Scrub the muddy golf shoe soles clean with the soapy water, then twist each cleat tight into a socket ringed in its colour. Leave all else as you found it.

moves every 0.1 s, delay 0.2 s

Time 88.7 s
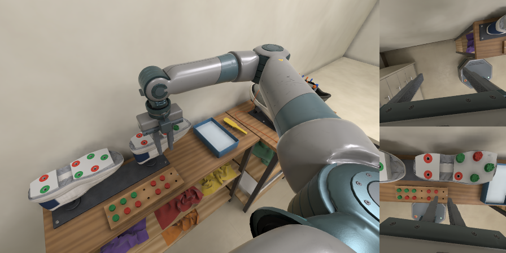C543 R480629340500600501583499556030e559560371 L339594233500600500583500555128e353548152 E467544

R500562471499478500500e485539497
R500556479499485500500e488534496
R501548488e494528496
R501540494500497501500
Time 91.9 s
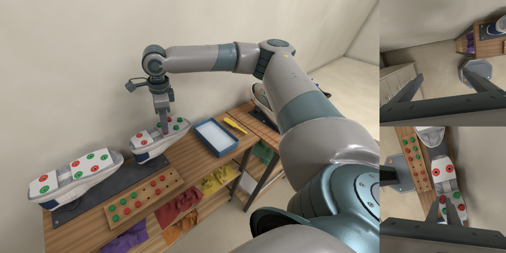C544 R478620367500600499478501597020e562553371 L339594233500600500583500555128e353548151 E467544

hold
hold
hold
R501502499
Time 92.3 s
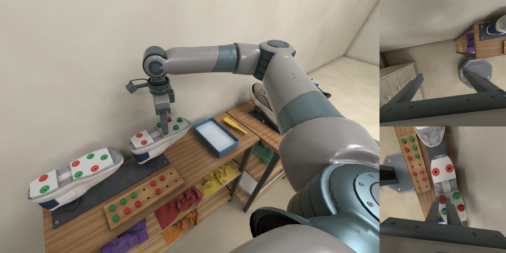C543 R478620367500600500477500597020e563554371 L339594233500600500583500555128e353548151 E467544

R501505499
R502506499
R502506499
R502504500
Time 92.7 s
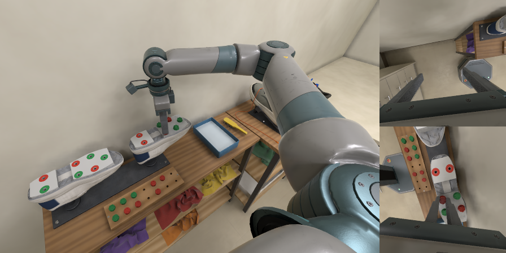C543 R478621367500600500477500597020e563554371 L339594233500600500583500555128e353548152 E467544

R501504500500504500500
R501502500500522500500e498497500
R501501500500543500500
R501501500500559500500
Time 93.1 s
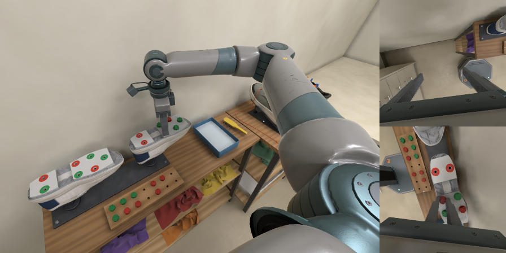C543 R478623367500600500484500599020e563555371 L339594233500600500583500555128e353548152 E467544

R501501500500565500500
R501501500500567500500
R501501500500568500500e498501501
R501501500500568500500
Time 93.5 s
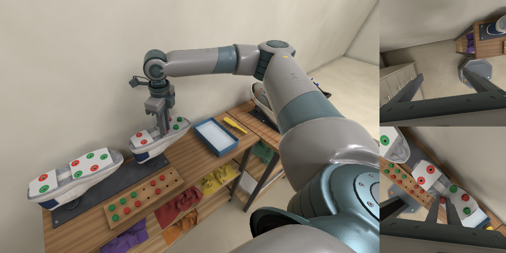C543 R478623367500600500552500585020e563554371 L339593233500600500583500555128e353548152 E467544

R501501500500568500500e498498500 Le501494500
R501501500500568500500
R501501500500568500500
R501500500500568500500
